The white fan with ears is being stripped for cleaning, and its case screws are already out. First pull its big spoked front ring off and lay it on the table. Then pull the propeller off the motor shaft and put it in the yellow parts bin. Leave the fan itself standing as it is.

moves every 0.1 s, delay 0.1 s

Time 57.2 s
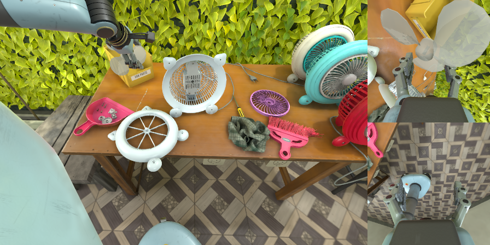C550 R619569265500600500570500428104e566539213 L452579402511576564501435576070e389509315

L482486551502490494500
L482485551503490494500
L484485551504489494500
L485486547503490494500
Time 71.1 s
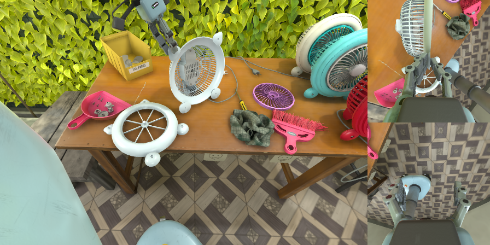C550 R619569265500600500570500428104e566539213 L489559370542591503556477420007e398508325

L510500492499483500500
L511500493499483500500
L511500494500483500500
L512500495500482500500
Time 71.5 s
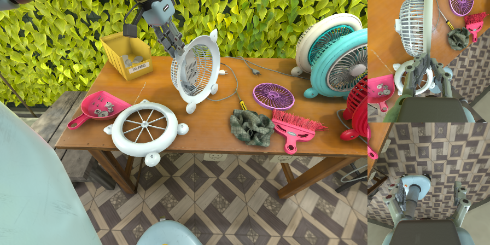C550 R619569265500600500570500428104e566539213 L494559367540591513574476437007e400514322

L513499495500482499500
L513499496500483499500
L514499497500483499500
L514499498500483500500
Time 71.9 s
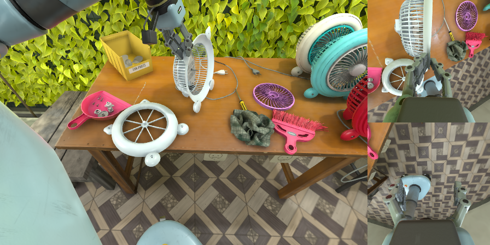C550 R619569265500600500570500428104e566539213 L498559365536590522587476456007e409526317

L514499499500483500500
L514499501500483499500
L514499502500483499500
L514499502500483500500
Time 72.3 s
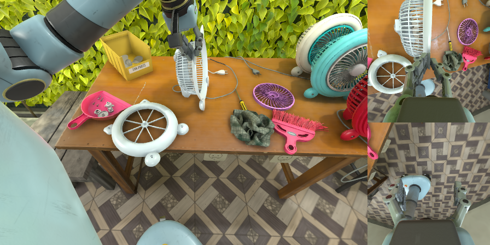C550 R619569265500600500569500428104e566539213 L505559365528591531596476483007e424538310

L514499503501483500500
L515499504501483500500
L514499506500483499500
L514499507500483499500
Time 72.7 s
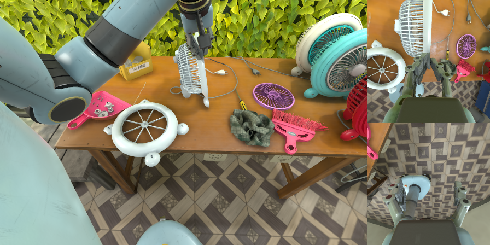C550 R619569265500600500570500428104e566539213 L511559367519591538597476508007e442545304

L513499507501483500500
L514500508501483500500
L514500510500483500500
L515499512499484501500
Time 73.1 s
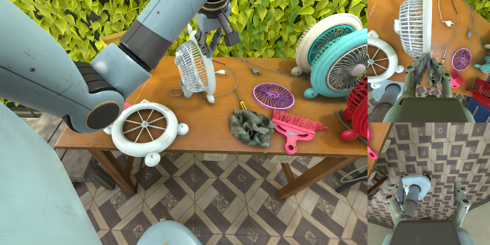C550 R619569265500600500570500428104e566539213 L517559371509591542591476533007e457546301

L517500513499485502500
L517500514499487503500
L514500513499489503500
L510500512499491502500
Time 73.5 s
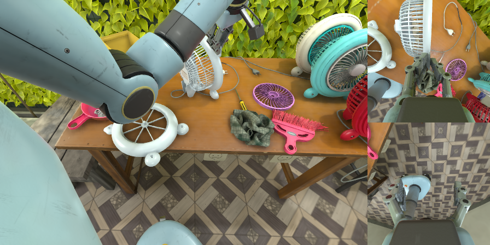C550 R619570265500600500570500428104e566539213 L524559376496592540583480553007e472542303

L506500509500494501500
L504500506500496501500
hold
L500500502500499500500
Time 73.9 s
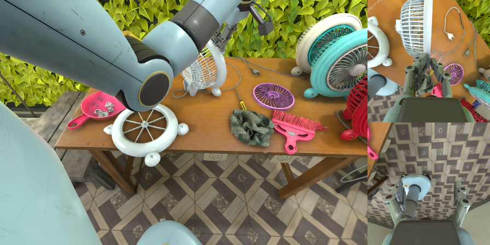C550 R619570265500600500570500428104e566539213 L526559379491592538578482560007e478538306

hold
hold
L500500500500500501540
L500500500500500501540
